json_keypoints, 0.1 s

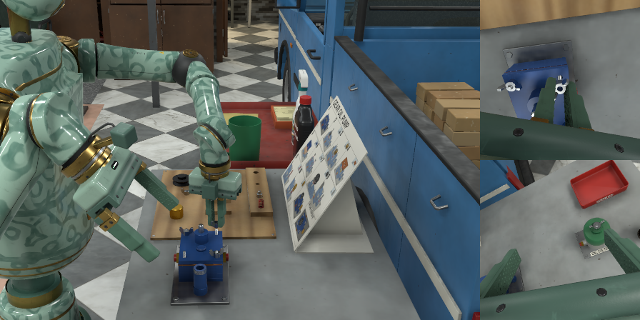R 352 -431 345, 68 -2 -73, -15 -98 -12, 110. L 429 24 92, 2 1 -100, 94 -34 1, 13. Base. Camera 438 -1152 763, 3 91 -40, 100 -3 1
{"right": {"points": [270.1, -428.4, 432.6, 361.8, -366.9, 352.3, 342.0, -494.5, 337.2]}, "left": {"points": [426.7, 22.1, 212.3, 444.3, 18.2, 92.5, 413.2, 29.5, 92.1]}, "base": [0.0, 0.0, 0.000]}

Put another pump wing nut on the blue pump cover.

{"right": {"points": [270.2, -428.4, 432.7, 361.9, -366.9, 352.4, 342.1, -494.5, 337.4]}, "left": {"points": [426.7, 21.8, 207.4, 438.1, 20.1, 87.5, 419.2, 27.0, 87.3]}}
